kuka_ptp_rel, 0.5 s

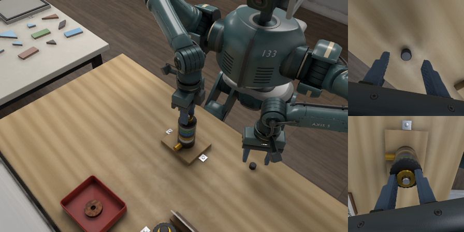R joints 144 18 -128 102 -40 71 145, 401 -67 965, -1 1 -100, -100 -4 1, 30. L joints 113 46 -105 122 105 -83 96, 367 158 870, 0 -1 -100, 39 -92 1, 55. Torso joints 247. Base. Camera 943 215 1639, -57 -35 -74, -53 85 1

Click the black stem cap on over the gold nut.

R: PTP_REL {A1 -4.26, A2 3.02, A3 5.71, A4 0.12, A5 -5.23, A6 3.36, A7 -22.37}
R: GRIP(40.1)
L: PTP_REL {A1 -2.46, A2 -0.21, A3 -1.36, A4 1.19, A5 -3.22, A6 2.15, A7 1.42}
L: GRIP(37.6)
